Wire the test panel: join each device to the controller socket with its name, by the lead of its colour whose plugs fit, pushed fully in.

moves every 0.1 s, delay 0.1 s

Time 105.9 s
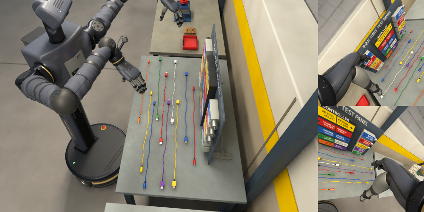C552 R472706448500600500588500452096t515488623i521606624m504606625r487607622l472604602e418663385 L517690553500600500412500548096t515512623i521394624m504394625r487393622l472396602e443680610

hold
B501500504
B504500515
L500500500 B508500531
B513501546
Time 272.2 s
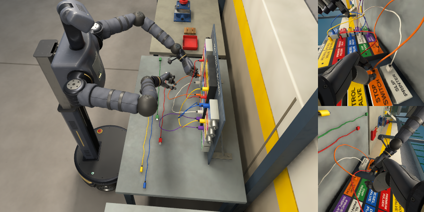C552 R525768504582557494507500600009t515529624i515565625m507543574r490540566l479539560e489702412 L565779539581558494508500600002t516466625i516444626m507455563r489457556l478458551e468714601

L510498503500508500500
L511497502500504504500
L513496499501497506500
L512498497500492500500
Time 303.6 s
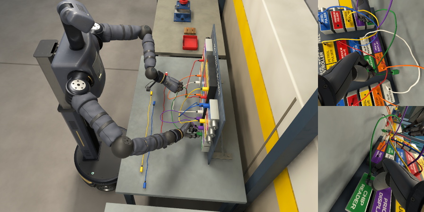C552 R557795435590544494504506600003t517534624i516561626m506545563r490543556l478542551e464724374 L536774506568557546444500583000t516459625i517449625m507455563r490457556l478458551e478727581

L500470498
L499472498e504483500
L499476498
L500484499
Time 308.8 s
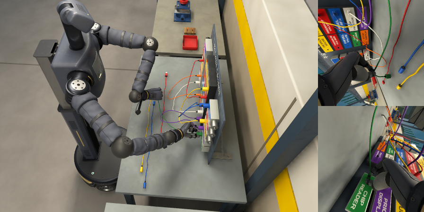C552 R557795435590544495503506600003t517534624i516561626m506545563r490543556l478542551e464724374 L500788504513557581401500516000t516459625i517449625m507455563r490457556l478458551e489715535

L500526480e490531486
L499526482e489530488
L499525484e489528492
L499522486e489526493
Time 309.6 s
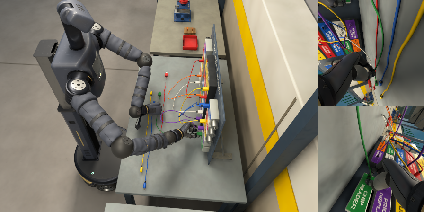C552 R557795435590544495503506600003t517534624i516561626m506545563r490543556l478542551e464724374 L499807491513557581401500516000t516459625i517449625m507455563r490457556l478458551e480738526

L501503499
hold
L501501500
hold
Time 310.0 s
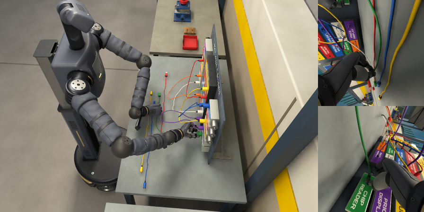C552 R557795435590544495503506600003t517534624i516561626m506545563r490543556l478542551e464724374 L499808491513557581401500516000t516459625i517449625m507455563r490457556l478458551e479741526

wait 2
Lt501484494i503515494m500500501l500500501
Lt500497497i501502498m500501505r500501502
Lt499511499i498487500m500499507r500502505l500501504
Lt499515500i498483500m500501509r500502509l501502505
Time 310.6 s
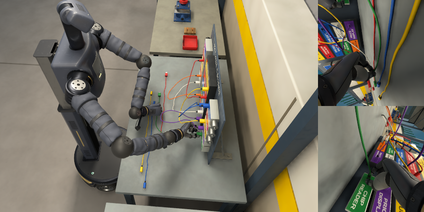C552 R557795435590544495503506600003t517534624i516561626m506545563r490543556l478542551e464724374 L499808491513557581401500517000t516460625i517449626m507455564r490458557l478458552e479741526

Lt499516500i498483499m500502505
Lt500508500i500491500m499501504l500500502
Li500498500r500500502l500500502
hold
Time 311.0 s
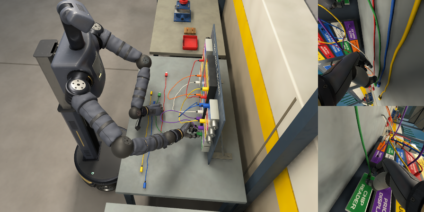C552 R557795435590544495503506600003t517534624i516561626m506545563r490543556l478542551e464724374 L499808491513557581401500517017t515476624i515430625m506457573r490460565l479460557e479741526

Lt500499500m500500501
Ll500500501
L501499501
L501497502l500501501
L501493504e506489500
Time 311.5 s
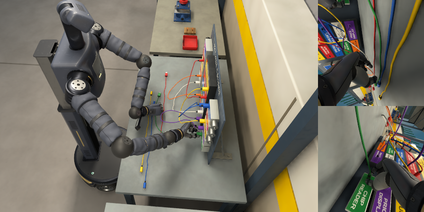C552 R557795435590544495503506600003t517534624i516561626m506545563r490543556l478542551e464724374 L499807491513557581401500516016t515475624i515431625m506457574r490460566l478460559e479741526

L501489507500499500500e509482500
L503488513500498500500e511479506
L504490523500496500500e511481513
L506492533500494500500e511483522
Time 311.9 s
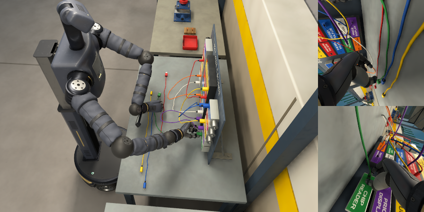C552 R557795435590544495503506600003t517534624i516561626m506545563r490543556l478542551e464724374 L499803495512557581401500515016t515475624i515431625m506457574r490460566l478461559e482735527

L508493541500492501500e510485529
L508494544500491501500e508488533
L508495543500491500500e505491534
L506497536500493500500e503493528
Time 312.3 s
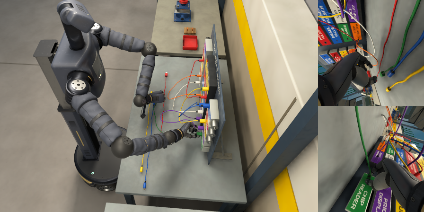C552 R557795435590544495503506600003t517534624i516561626m506545563r490543556l478542551e464724374 L501800513503558582400500503016t515475624i515431625m506457574r490460566l478461559e486728539

L505498524501495500500
L503499513
L502499506
L501500503
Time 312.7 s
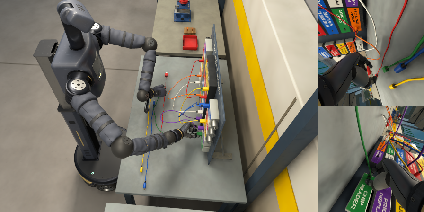C552 R557795435590544495503506600003t517534624i516561626m506545563r490543556l478542551e464724374 L503799522498557582400500497016t515475624i515431625m506457574r490460566l478461559e487726548

hold
L501501500
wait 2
L500503499500502500500
L499506498500506501500
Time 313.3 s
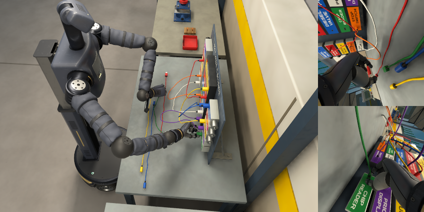C552 R557795435590544495503506600003t517534624i516561626m506545563r490543556l478542551e464724374 L503799522498557582400500497016t515475624i515431625m506457574r490460566l478461559e487726548

L497511498500510501500
L496514497499513500500
L496516497499514500500
L497516497500512500500e498507501
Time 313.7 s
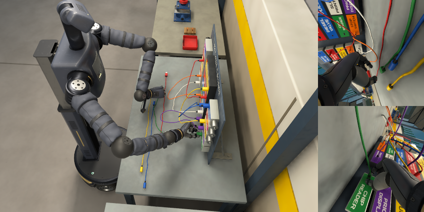C552 R557795435590544495503506600003t517534624i516561626m506545563r490543556l478542551e464724374 L502803521509557581401500511016t515475624i515431625m506457574r490460566l478461559e487727548

L499515498500508500500e496512503
L500514499e495514505
L501511501500501500500e495513505
L501507501e496510504
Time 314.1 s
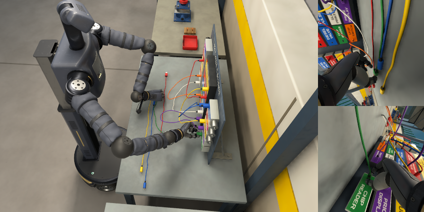C552 R557795435590544495503506600003t517534624i516561626m506545563r490543556l478542551e464724374 L501809520519558580403500523016t515475624i515431625m506457574r490460566l478461559e485731549

L501503500
hold
L501501500
hold
Lt500496500i500504500
hold
